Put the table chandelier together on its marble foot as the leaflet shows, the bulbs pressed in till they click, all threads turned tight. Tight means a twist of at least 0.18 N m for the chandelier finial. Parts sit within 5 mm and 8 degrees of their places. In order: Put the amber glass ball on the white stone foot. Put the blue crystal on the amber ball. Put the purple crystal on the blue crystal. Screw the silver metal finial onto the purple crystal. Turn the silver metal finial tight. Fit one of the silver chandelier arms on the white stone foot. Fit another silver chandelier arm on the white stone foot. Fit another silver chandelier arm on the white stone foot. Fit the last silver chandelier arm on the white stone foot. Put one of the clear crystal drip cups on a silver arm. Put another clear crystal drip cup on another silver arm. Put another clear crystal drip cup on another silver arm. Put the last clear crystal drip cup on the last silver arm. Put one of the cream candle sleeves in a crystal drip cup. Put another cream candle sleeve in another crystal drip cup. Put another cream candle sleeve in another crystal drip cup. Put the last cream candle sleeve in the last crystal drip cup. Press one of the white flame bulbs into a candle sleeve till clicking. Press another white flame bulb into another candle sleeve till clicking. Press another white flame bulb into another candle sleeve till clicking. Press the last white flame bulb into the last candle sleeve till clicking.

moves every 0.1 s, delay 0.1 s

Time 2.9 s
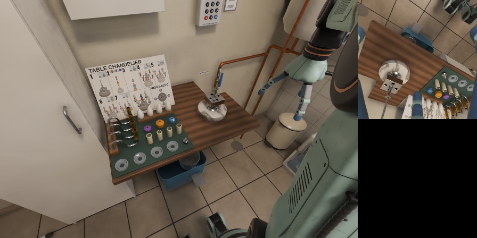C546 R597581349501600500410501456142t500418647i571541647m429541647e553511276 E474546

hold
B502498500
B506494499
B511488498
B517481498
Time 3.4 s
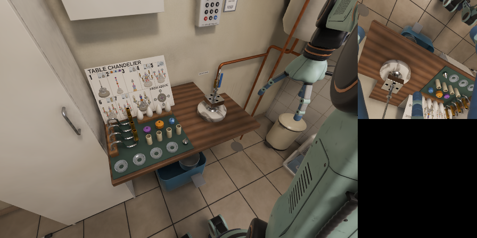C546 R597581349501600500410501456142t500418647i571541647m429541647e553511276 E474546

B522475498
B526471497
B529468496
B531467496
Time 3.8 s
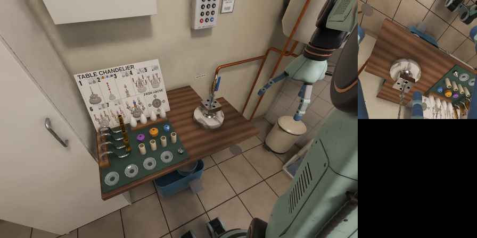C546 R597581349501600500410501456142t500418647i571541647m429541647e553511276 E474546

B532466496
B531466496
B530467496
B527469496
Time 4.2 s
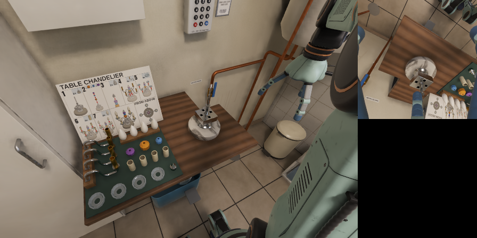C546 R597581349501600500410501456142t500418647i571541647m429541647e553511275 E474546

B524473497
B520478497
B515484498
B510489499
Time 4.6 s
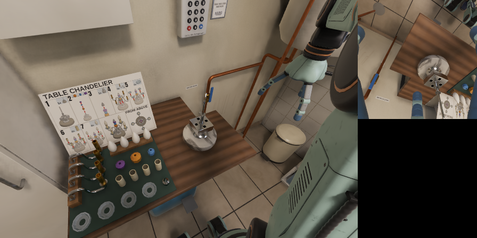C546 R597581349501600500410500456142t500418647i571541647m429541647e553511275 E474546

hold
hold
hold
hold
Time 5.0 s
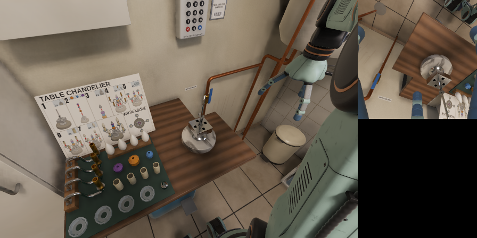C546 R597581349501600500410501456142t500418647i571541647m429541647e553511276 E474546

hold
E501500
E517497
E545492
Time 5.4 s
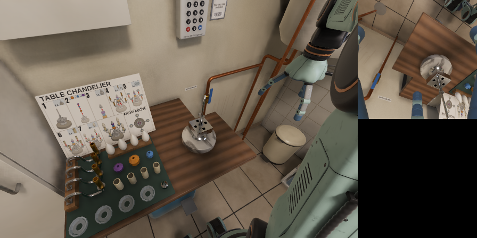C546 R599581348501600500409501458142t500418647i571541647m429541647e554511275 E475546

E575486
E590483
E583485
E557490
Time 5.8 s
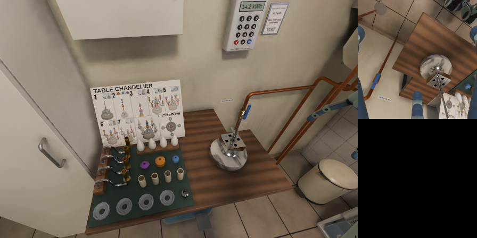C542 R633582309501600500401501490142t500418647i571541647m429541647e566513255 E494542

hold
hold
hold
hold
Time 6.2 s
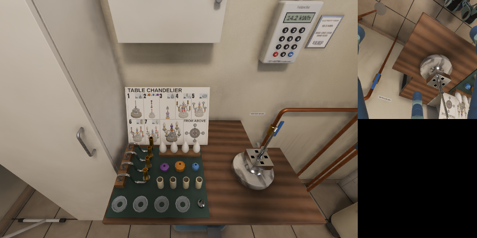C541 R641583295501600500400501500142t500418647i571541647m429541647e569513249 E500541

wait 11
R490499503500499500500t500504500i496498500m504498500
R479499507t500512500i490494500m510494500
R466503511500498500500i490494500m510494500
R456509515500496500500t500510499i491495499m509495499
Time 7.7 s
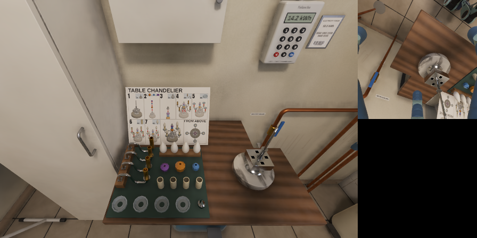C541 R635583297501600500400501499132t500426647i564537647m436537647e564512246 E500541

R451513517500496500500t500507500i491495500m509495500
R450515517500496501500t500506500i490495500m510495500
R451516516501495501500t500505500i490494500m510494500
R451516516501495501500t500506500i490494500m510494500
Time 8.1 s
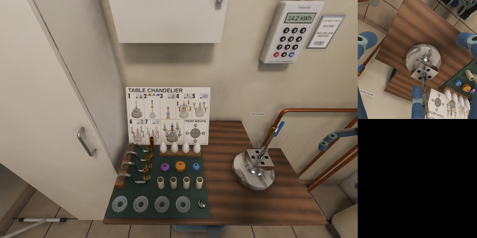C541 R616588304501600499400501494112t500434647i554532647m446532647e558511242 E500541

R451516516500494501500t500507500i490494500m510494500
R451517517500494501500t500508500i490494500m510494500
R451518517501494501500t500508500i490494500m510494500
R451518517501494501500t500509500i490494500m510494500
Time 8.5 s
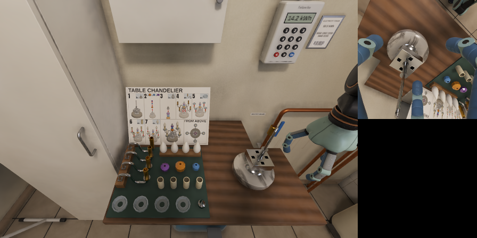C541 R595595311502600499401501485088t500443647i543525647m457525647e556510238 E500541

R451518516500494501500t500509500i496497500m504497500
R450519517500494501500t500509500i495497500m505497500
R450520517501493502500t500512500
R451520516501493502500t500503500i494497499m506497499
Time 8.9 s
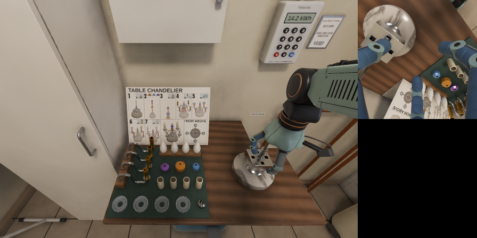C541 R571604319502600500403502474067t500455647i534519647m466519647e557511241 E500541

R452520516500494501500t500514497i480489493m520489493
R451520517500494501500t500504499i495497499m505497499
R451521517501494501500t500516496i485491495m515491495
R452521517501494501500t500498501i510506503m490506503
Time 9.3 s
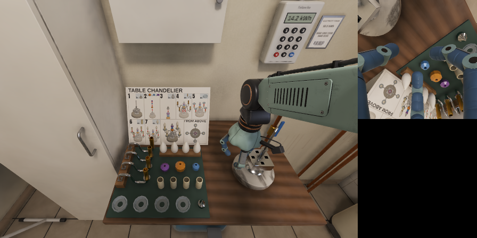C541 R550613327501600500406501465041t500465645i522513644m478513644e556513251 E500541

R452522516500494501500
R452523516500495501500
R453523517501495501500t500497501
R453524516501495501500
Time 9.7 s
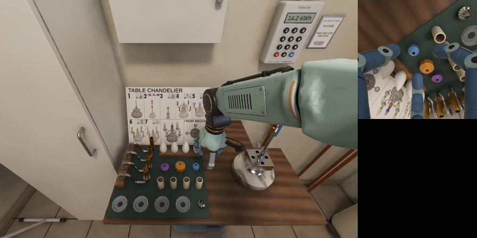C541 R529622334501600500410501457055t500464646i530518646m470518646e550518264 E500541

R454527516500496501500
R458528515500496501500
R469524511
R481518507501499501500
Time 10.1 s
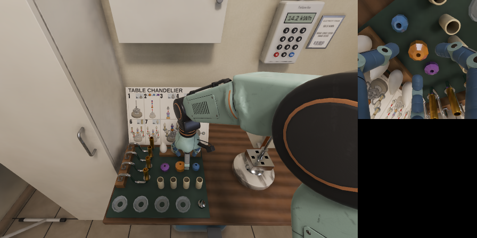C541 R510633340501600500413501451057t500463646i531518646m469518646e541525275 E500541

R492512503
R497506502
R500503501500500501500
hold
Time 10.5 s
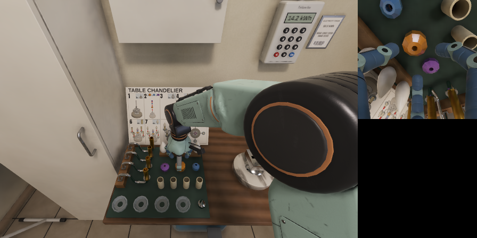C541 R507637342500600501413501451057t500463646i531518646m469518646e539527277 E500541

hold
hold
R502511501
R505523502
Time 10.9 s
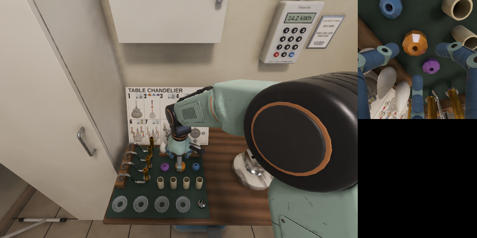C541 R507638342500600501413500451057t500463646i531518646m469518646e539528278 E500541

R504528502
R501526501
R500516500
hold
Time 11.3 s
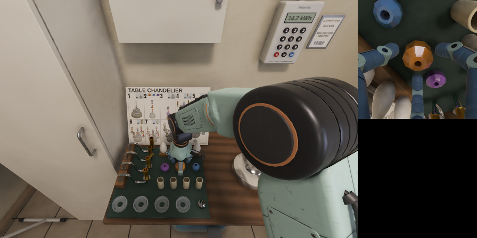C541 R508648342500600500413500451057t500463646i531518646m469518646e538531282 E500541

hold
Rt500505500i496498500m504498500
hold
Rt500505500i496498500m504498500
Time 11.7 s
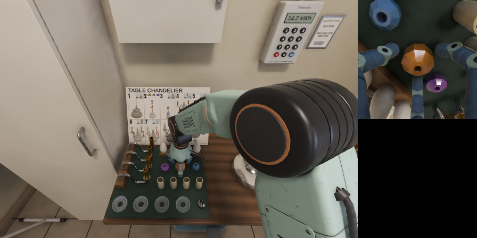C541 R508650342500600501413500451053t500466646i530517646m470517646e538532283 E500541

Rt500505500i496498500m504498500
Rt500505500i496498500m504498500
Rt500505500i496498500m504498500
Rt500505500i501500500m504498500
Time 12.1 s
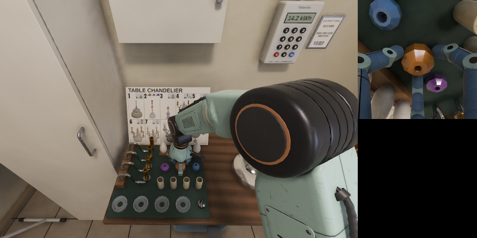C541 R508650342500600501413500451043t500472646i526515647m475515646e538532283 E500541

Rt500501500i499499500m500499500
Rt500506498i491495497m508495497
Rt500512495i483490493m515491493
R500498500m514491494
R500489500t500511496i486492494
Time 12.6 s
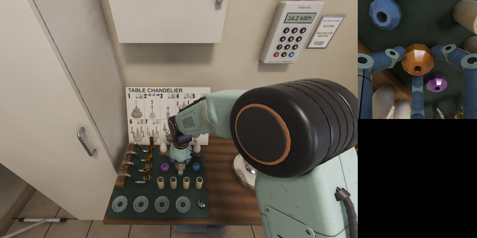C541 R508649342500600501413500451039t500474646i524514646m476514646e538532283 E500541

R502477500t500511496i485491494m515492494
R509464499t500513495i483490493m517491493
R517456499t500515494i481489491m519490491
R524456499m520489491
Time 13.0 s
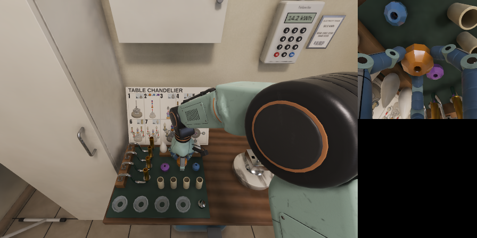C541 R512635342500600501413500451039t500474646i524514646m476514646e542526276 E500541

R529457499i481489491
R533460499499499499500
R534462499
R535463499
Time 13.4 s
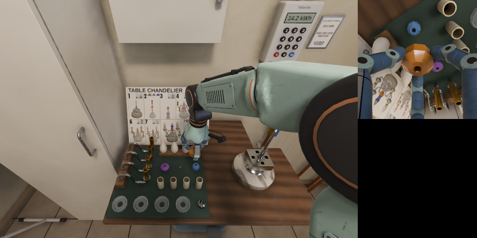C541 R526618341500600501413500450038t500474646i524514646m477514646e550519266 E500541

R537463498
R538464498
R538465499
R538466499
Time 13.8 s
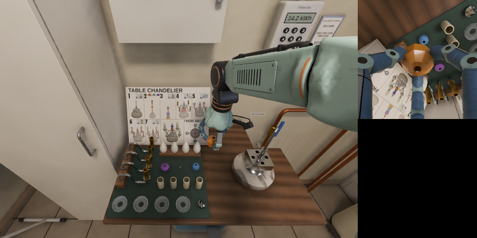C541 R542602340500600500413500450038t500474646i524514646m477514646e555515258 E500541

R539466499
R540466499
R540467499
R540469499
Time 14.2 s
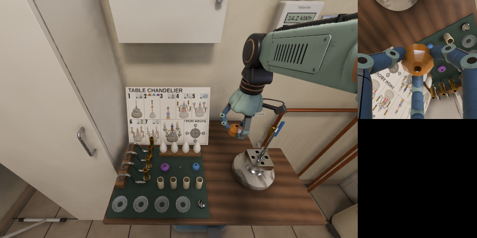C541 R559587340500600500413500450038t500474646i524514646m477514646e558514254 E500541

R541469499
R541470499
R541472499
R536478499
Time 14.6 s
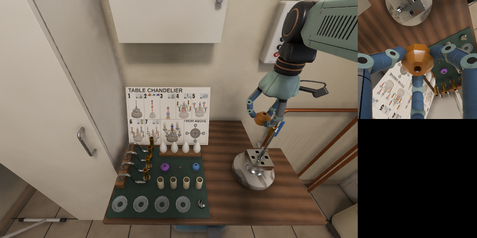C541 R577574339500600500413500451038t500474646i524514646m477514646e560514254 E500541

R530485499
R522492499
R515498499
R509501500
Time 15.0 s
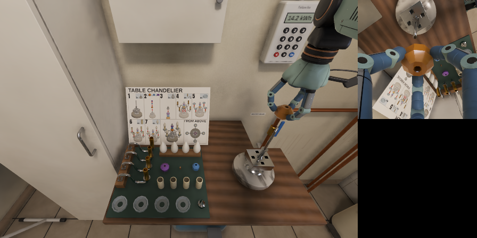C541 R588570338500600500413500451038t500474646i524514646m477514646e562515256 E500541

R504503500
R502503500
R501502500
R500501500
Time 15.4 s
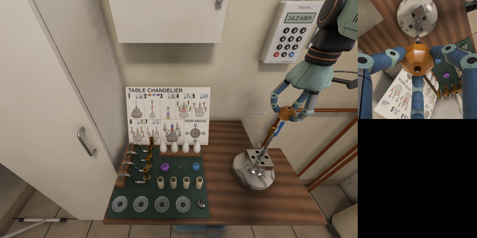C541 R589571338501600500413501451038t500474646i524514646m477514646e562515256 E500541

hold
hold
R499509500501500500500
R499519500
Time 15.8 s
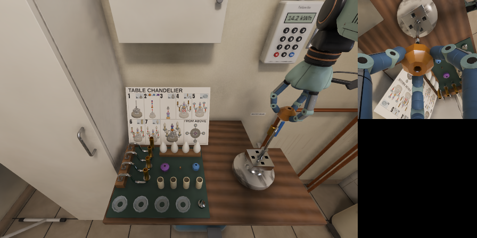C541 R589573338501600500413501451038t500474646i524514646m477514646e562515256 E500541

R500522500
R500521500
R500517500
R500511500
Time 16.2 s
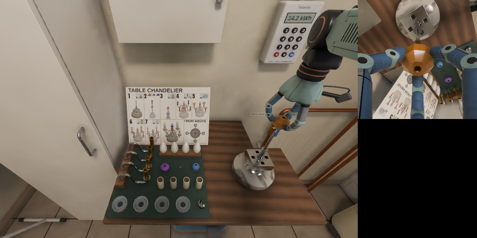C541 R589582338501600500413501450038t500474646i524514646m477514646e562515256 E500541

R500505500
hold
R500500500
hold
R500501500
R500510500
